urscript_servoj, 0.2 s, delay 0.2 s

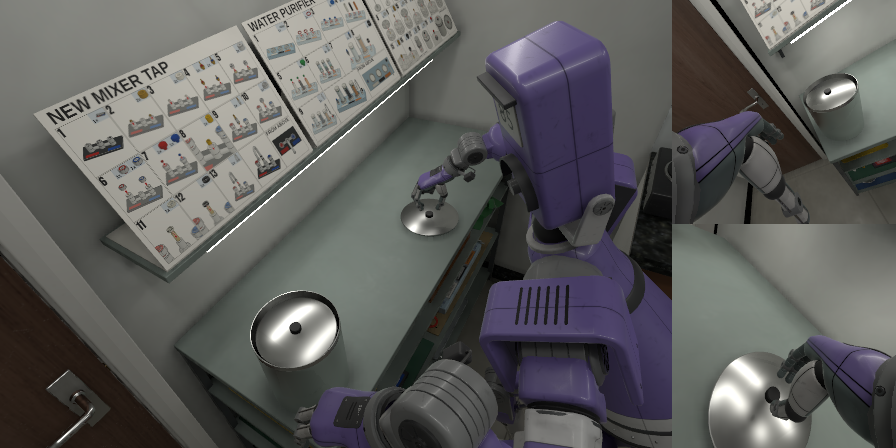R joints 129 104 -109 127 -110 46 -161, 402 -381 49, 0 0 -100, 98 17 0, 34, tips 15 22 124, 24 71 125, 7 72 125, -10 40 66. L joints 5 75 85 126 97 -111 23, 304 408 301, 0 0 -100, -100 0 0, 96, tips 15 12 123, 21 -106 124, 4 -106 125, -13 -107 122. Torso joints 363. Base. Camera 184 580 847, 38 -66 -65, -91 -41 -11
servoj([2.2506, 1.8188, -1.9039, 2.2144, -1.9136, 0.8108, -2.8139]) # right
rq_move(165) # right
set_thumb([0.015, 0.022, 0.124]) # right
set_index([0.024, 0.071, 0.125]) # right
set_middle([0.007, 0.072, 0.125]) # right
set_ring([-0.010, 0.040, 0.066]) # right
servoj([0.0893, 1.3094, 1.4798, 2.2047, 1.6960, -1.9333, 0.4015]) # left
rq_move(0) # left
set_thumb([0.015, 0.012, 0.123]) # left
set_index([0.021, -0.106, 0.124]) # left
set_middle([0.004, -0.106, 0.125]) # left
set_ring([-0.013, -0.107, 0.122]) # left
set_torso([0.363])
set_base([0.000, 0.000, 0.0000])

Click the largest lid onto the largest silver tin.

servoj([2.2093, 1.7948, -1.9541, 2.1952, -1.9848, 0.7338, -2.7703]) # right
rq_move(192) # right
set_thumb([0.015, 0.027, 0.124]) # right
set_index([0.024, 0.066, 0.125]) # right
set_middle([0.007, 0.067, 0.125]) # right
